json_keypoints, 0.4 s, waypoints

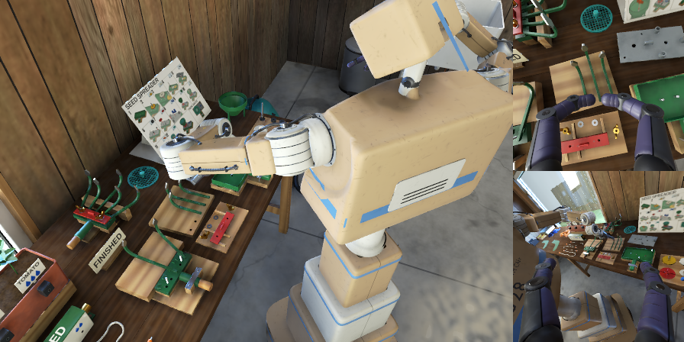R 336 -123 1352, 7 91 -40, 86 -26 -43, 126, tips 0 -74 146, 0 74 147. L 436 403 982, 44 33 -84, 56 -82 -3, 7, tips 0 12 130, 0 -12 131. Base. Camera -516 585 1955, 65 -28 -71, -40 -92 -1
{"right": {"points": [327.8, -232.1, 1400.3, 273.4, -103.7, 1383.4, 399.4, -141.7, 1320.1], "thumb": [0.0, -74.4, 146.1], "index": [0.0, 73.6, 146.7]}, "left": {"points": [384.1, 362.6, 1082.1, 443.9, 391.3, 981.2, 428.6, 413.7, 982.1], "thumb": [0.0, 12.2, 130.1], "index": [0.0, -11.6, 130.9]}, "base": [0.0, 0.0, 0.000]}

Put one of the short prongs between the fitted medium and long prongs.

{"right": {"points": [331.1, -233.5, 1399.3, 276.7, -105.0, 1382.6, 402.5, -143.1, 1318.9]}, "left": {"points": [386.5, 361.3, 1081.6, 446.1, 390.1, 980.6, 430.9, 412.4, 981.6], "index": [0.0, -11.5, 130.9]}, "base": [49.4, -30.6, 0.078]}
